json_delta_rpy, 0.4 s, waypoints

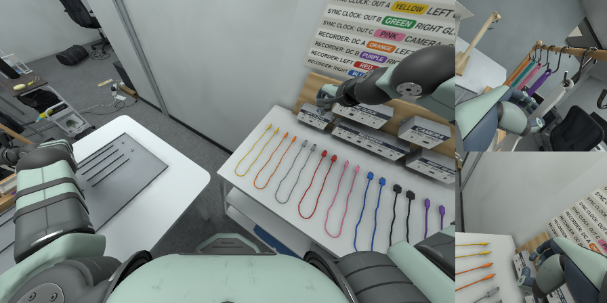R 532 -297 286, 17 -2 -99, 98 -8 17, 7, tips 15 25 90, 15 53 92, 6 36 62, -8 34 56. L 411 835 215, 51 86 4, 86 -51 4, 15, tips 12 -25 105, 20 -53 105, 5 -53 105, -8 -35 50. Base. Head 0 55. Camera 126 1 618, 57 0 -82, 0 -100 0

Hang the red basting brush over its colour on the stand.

{"right": {"position": {"x": 0.0, "y": 0.2, "z": 0.0}, "thumb": {"thumb_x": 0.0, "thumb_y": -0.3, "thumb_z": 0.1}, "index": {"index_x": -0.2, "index_y": 0.5, "index_z": 0.0}, "middle": {"middle_x": 0.0, "middle_y": 0.8, "middle_z": -0.7}, "ring": {"ring_x": 0.0, "ring_y": 0.0, "ring_z": -0.1}}, "left": {"position": {"x": 0.1, "y": 0.1, "z": 0.0}, "grip": 0.33, "thumb": {"thumb_x": 0.0, "thumb_y": 6.1, "thumb_z": 0.0}, "index": {"index_x": 0.0, "index_y": -5.4, "index_z": 0.0}, "middle": {"middle_x": 0.0, "middle_y": -4.9, "middle_z": 0.0}, "ring": {"ring_x": 0.0, "ring_y": 1.0, "ring_z": 3.0}}, "base": {"forward": 0.1, "left": 0.1, "turn_left": 0.0}}
